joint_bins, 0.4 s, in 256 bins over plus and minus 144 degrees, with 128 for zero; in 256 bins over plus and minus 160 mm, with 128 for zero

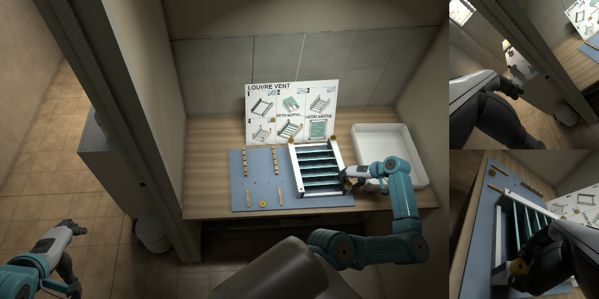R joints -46 41 75 88 96 -82 -64, 161 -644 94, 0 0 -100, 97 25 0, 25, tips 15 27 124, 21 67 125, 4 67 125. L joints 125 37 -47 80 96 -115 19, 434 217 578, 0 0 -100, -82 57 0, 96, tips 15 12 123, 21 -106 124, 4 -106 125. Torso joints 294. Base. Camera 73 108 1216, 43 -38 -82, -71 -70 -4

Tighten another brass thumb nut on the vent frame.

128 118 126 148 100 140 180 12 128 134 127 128 124 127 128 125 127 128 128 128 128 128 128 128 255 128 128 128 128 128 128 128 128 128 128 128 128 128
